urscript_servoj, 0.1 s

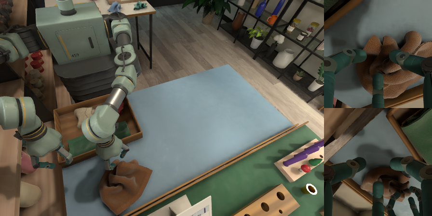R joints 103 32 -96 84 -121 102 90, 608 -187 160, 21 -1 -98, -34 94 -8, 40, tips 0 -28 147, 24 14 146, -24 14 146. L joints 94 -6 -100 38 -114 100 99, 650 -15 80, 8 0 -100, 5 100 0, 39, tips 0 27 147, 24 -14 146, -23 -14 146. Torso joints 286. Base. Camera 914 33 742, -51 30 -81, 43 90 6
servoj([1.7925, 0.5567, -1.6735, 1.4712, -2.1155, 1.7860, 1.5675]) # right
rq_move(183) # right
set_thumb([0.000, -0.028, 0.147]) # right
set_index([0.024, 0.014, 0.146]) # right
set_middle([-0.024, 0.014, 0.146]) # right
servoj([1.6350, -0.0972, -1.7391, 0.6546, -1.9901, 1.7473, 1.7331]) # left
rq_move(185) # left
set_thumb([0.000, 0.027, 0.147]) # left
set_index([0.024, -0.014, 0.146]) # left
set_middle([-0.023, -0.014, 0.146]) # left
set_torso([0.286])
set_base([0.000, 0.000, 0.0000])

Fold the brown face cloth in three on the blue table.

rq_move(184) # right
set_thumb([0.000, -0.027, 0.147]) # right
set_middle([-0.024, 0.014, 0.147]) # right
servoj([1.6293, -0.1587, -1.7414, 0.5688, -1.9822, 1.7667, 1.7258]) # left
set_thumb([0.000, 0.028, 0.147]) # left
